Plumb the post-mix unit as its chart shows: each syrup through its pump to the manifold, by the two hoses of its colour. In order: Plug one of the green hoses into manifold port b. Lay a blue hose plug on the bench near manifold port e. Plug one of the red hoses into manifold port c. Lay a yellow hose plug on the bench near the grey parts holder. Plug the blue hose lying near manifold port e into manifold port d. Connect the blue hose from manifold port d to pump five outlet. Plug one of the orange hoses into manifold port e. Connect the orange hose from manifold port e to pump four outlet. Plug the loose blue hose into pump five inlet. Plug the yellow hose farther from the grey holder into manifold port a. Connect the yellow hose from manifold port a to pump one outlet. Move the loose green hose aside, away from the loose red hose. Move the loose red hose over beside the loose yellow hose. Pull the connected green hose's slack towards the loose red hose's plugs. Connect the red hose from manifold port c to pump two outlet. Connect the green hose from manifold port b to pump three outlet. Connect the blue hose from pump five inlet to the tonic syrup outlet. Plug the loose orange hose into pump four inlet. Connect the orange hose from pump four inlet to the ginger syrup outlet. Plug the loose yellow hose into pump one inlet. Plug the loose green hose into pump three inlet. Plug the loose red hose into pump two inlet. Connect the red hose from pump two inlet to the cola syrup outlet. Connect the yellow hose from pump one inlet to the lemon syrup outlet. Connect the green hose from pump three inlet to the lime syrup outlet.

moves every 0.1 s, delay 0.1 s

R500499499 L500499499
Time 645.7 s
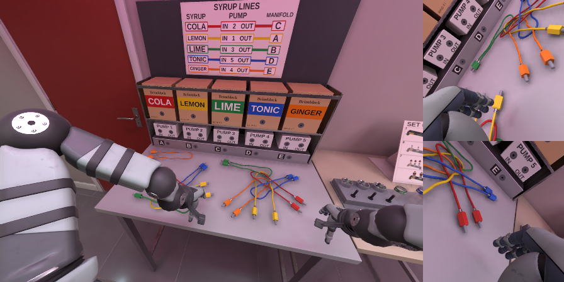C534 R591627317500600501541499591081t513490603i518589604m503590605r489590602e581524249 L486628334500600499459499409080t513510603i518411604m503411605r489410602e424534308 E524534

hold
Ri501500500r500491501
Rm501500500r500464495
Ri502500500m502500500r502447473
Rr502457456
Rr502481464
Rr501496482
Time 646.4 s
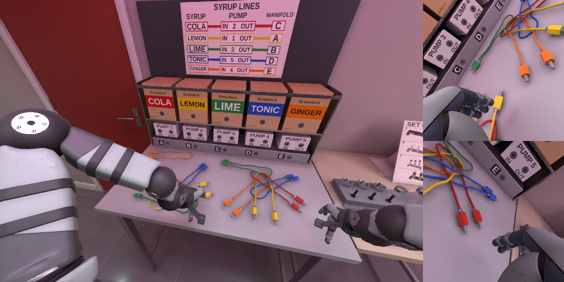C534 R591627317500600500541500591081t513490603i519589604m505590605r490543587e581524249 L486628334500600499459499409080t513510603i518411604m503411605r489410602e424534308 E524534

Rr500499494
Rr500500495
Rm500499500
Ri498500500m499484499
Ri495500500m499463488
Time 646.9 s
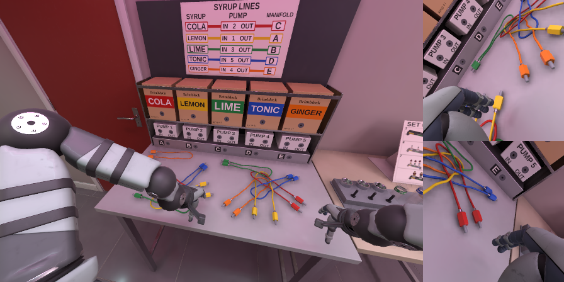C534 R591627317500600500541500591081t513489603i520589604m505589605r491533556e581524249 L486628334500600499459499409080t513510603i518411604m503411605r489410602e424534308 E524534

Ri494500500m500453468
Ri495500500m501465463
Rm501485473
hold
Rm500499495
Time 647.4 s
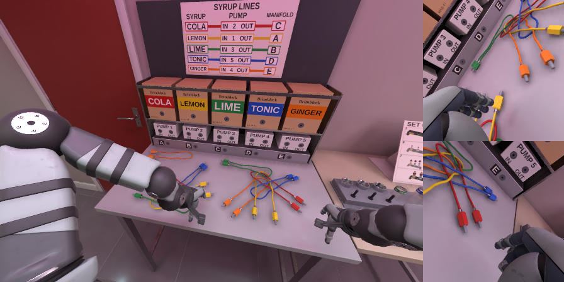C534 R591627317500600500541500591062t513489603i513589604m505538572r491533556e581524249 L486628334500600499459499409080t513510603i518411604m503411605r489410602e424534308 E524534

Rm500500496
hold
Li501500500r500509501
Lm501500500r500536496
Li502500500m502500500r502554473
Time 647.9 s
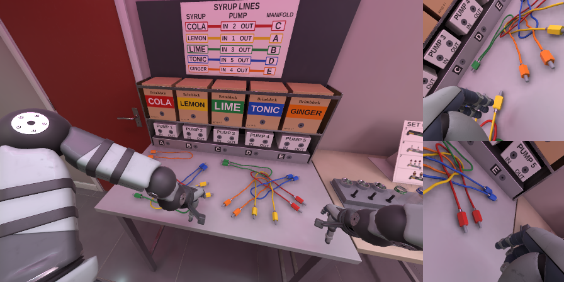C534 R591627317500600500541500591061t513489603i513589604m505537562r491533556e581524249 L486628334500600499459499409080t513510603i518411604m503411605r489412602e424534308 E524534

Lr502543457
Lr502520463
hold
Lr500501494
Lr500500496
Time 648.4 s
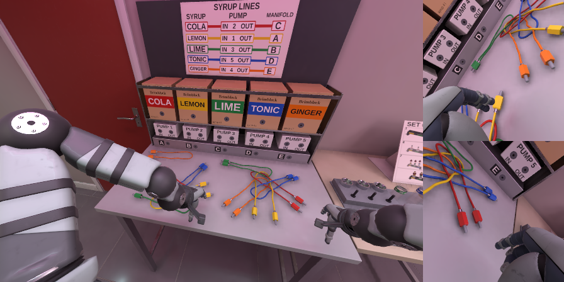C534 R591627317500600500541500591061t513489603i513589604m505537562r491533556e581524249 L486628334500600499459499409080t513511603i520411604m505411605r491467560e424534308 E524534

Lm500501500
Li498500500m499516499
Li495500500m499537488
Li494500500m500547468r500499499
Li495500500m501535463
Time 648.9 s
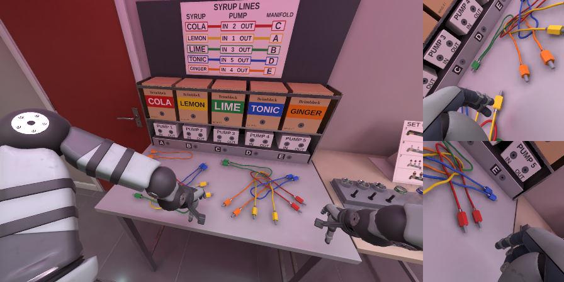C534 R591627317500600500541500591061t513489603i513589604m505537562r491533556e581524249 L486628334500600499459499409078t513511603i518411604m505429603r491467557e424534308 E524534

Lm501515473
hold
Lm500501495
Lm500500496
R500497499 L500497499
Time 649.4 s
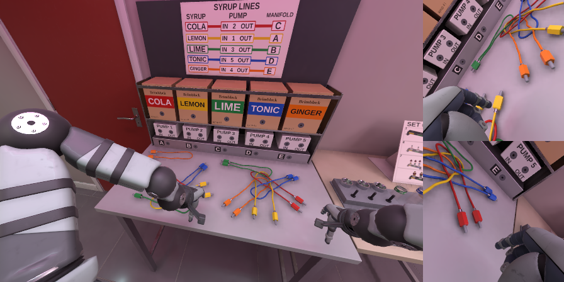C534 R591627317500600500541500591061t513489603i513589604m505537562r491533556e581524249 L486628334500600499459499409061t513511603i513411604m505463565r491466556e424534308 E524534

R500490499e500492501 L500490499m500500499e501491501
R500481498e500483501 L500481498e501482501
R500475498e500478500 L500475498e500477500
R500474498e500478499 L500474498e499477498
R500476499e500479500 L500476499e500479499
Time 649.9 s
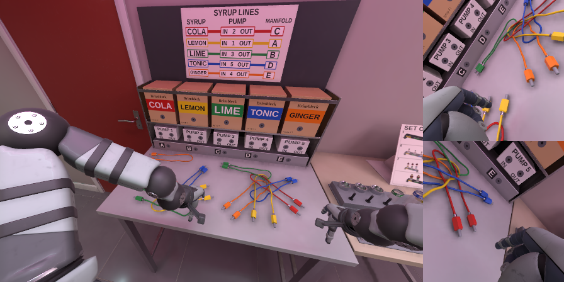C534 R591626317500600500541500591061t513489603i513589604m505537562r491533556e581524248 L486627334500600499459499409061t513511603i513411604m505463563r491466556e424534307 E524534

R500480499e500482502 L500480499e501481502
R500486500e502484506 L500486499e503484505
Re502492506 Le503491505
R500499499
L500499499
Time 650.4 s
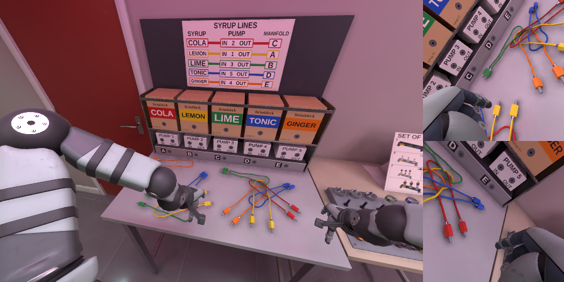C534 R591627317500600501541499591061t513489603i513589604m505537562r491533556e582525249 L486628334500600499459499409061t513511603i513411604m505463563r491466556e424534308 E524534

hold
hold
E497501
E479509
E451522
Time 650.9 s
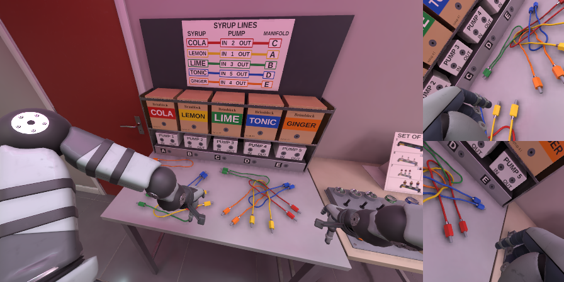C534 R591627317500600501540499591061t513489603i513589604m505537562r491533556e581524249 L485628334500600499459499409061t513511603i513411604m505463563r491466556e424534308 E524534

E425534
E415539
E428533
hold
hold
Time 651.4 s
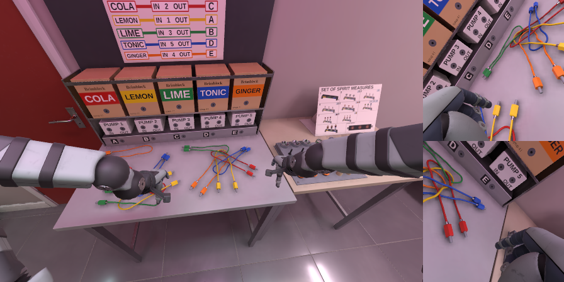C543 R557624345500600500508500600061t513489603i513589604m505537562r491533556e570521277 L451625325500600499492499400061t513511603i513411604m505463563r491466556e402531280 E504543

hold
hold
hold
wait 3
L500499500501499499500
L500497501501498498500e493506499
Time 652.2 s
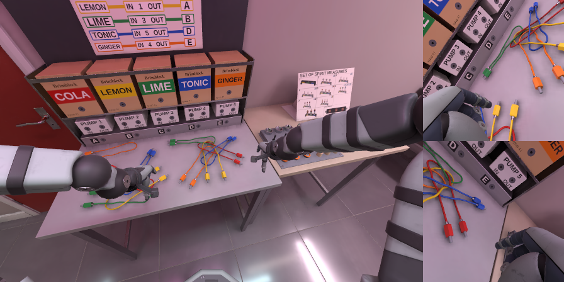C544 R548623349500600500500500600061t513489603i513589604m505537562r491533556e567521283 L445624322500600499499499400061t513511603i513411604m505463563r491466556e399530274 E500545

L500495502502497496500e488511497
L498494503503496494500e483514494
L497492505503495492500e480518491
L495490506504493491500e477522489
L491488506505491490500e475526485
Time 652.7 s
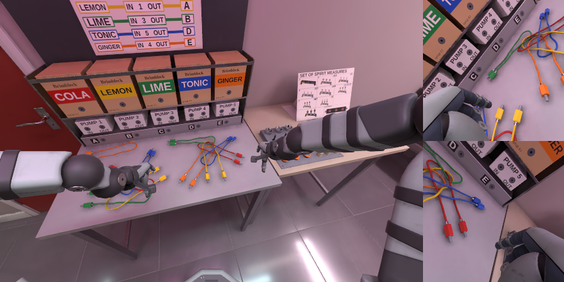C544 R548623349500600500500500600061t513489603i513589604m505537562r491533556e567521283 L444622324509600503505503400061t513511603i513411604m505463563r491466556e392536271 E500545

L488487507506490488500e474530481
L484487507506488488500e473534478
L478487506506486488500e476537476
L473488504506485488500e479539473
L469489502506484488500e482540470
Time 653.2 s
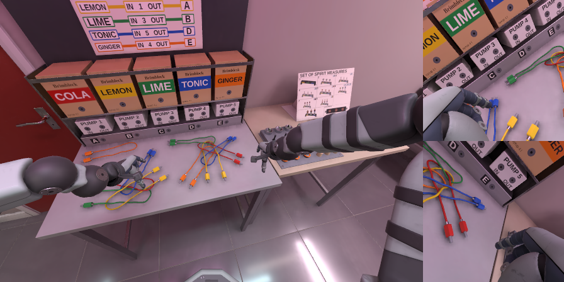C544 R548623349500600500500500600061t513489603i513589604m505537562r491533556e567521283 L437615329528594517527509404061t513511603i513411604m505463563r491466556e378553260 E500545

L465492498505483488500e486540468
L463494495505483489500
L462496493504483490500
L462499490503483491500e498532470
L464502487503484492500
